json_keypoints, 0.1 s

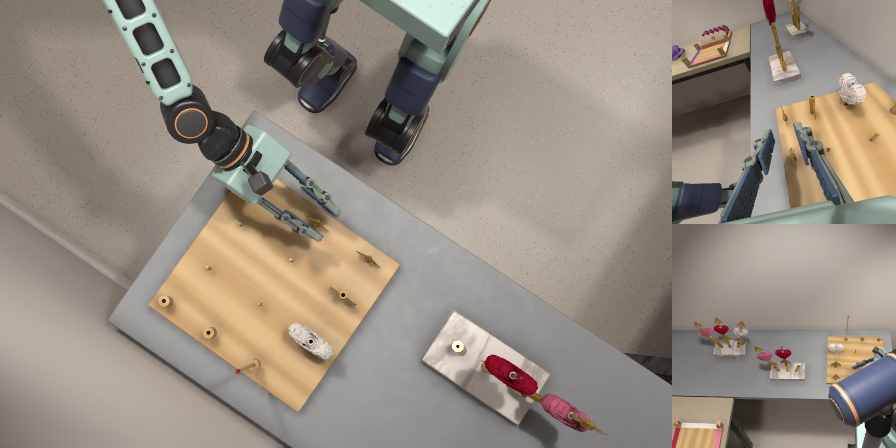R 398 148 874, -1 77 -64, 100 1 0, 36. Base. Camera 516 261 2158, -10 -6 -99, -57 82 0
{"arm": {"points": [398.8, 56.2, 950.6, 369.8, 148.2, 873.9, 426.2, 148.6, 873.7]}, "base": [0.0, 0.0, 0.000]}

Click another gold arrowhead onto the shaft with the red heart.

{"arm": {"points": [398.8, 35.0, 941.2, 369.7, 126.8, 864.3, 426.1, 127.1, 864.0]}}
